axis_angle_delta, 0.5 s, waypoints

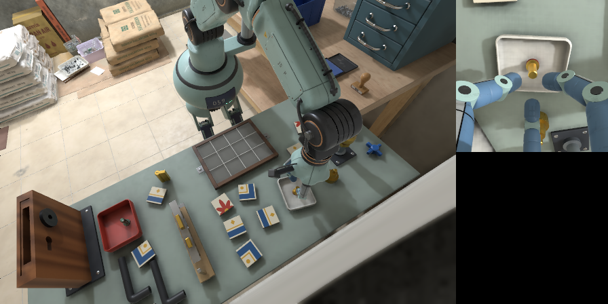R 598 17 74, -1 -1 -100, -79 62 0, 26, tips 0 -21 146, 18 10 146, -18 11 146. Base. Camera 757 -217 642, -51 15 -85, 41 91 -9

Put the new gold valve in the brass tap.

position: 0.0 -0.1 -3.9; rotation: 0.42 -0.86 -0.28 0.2; gripper: 2.6; thumb: 0.0 -0.1 0.0; index: 0.1 0.1 0.0; middle: 0.0 0.0 0.0
base: 0.0 0.0 0.0
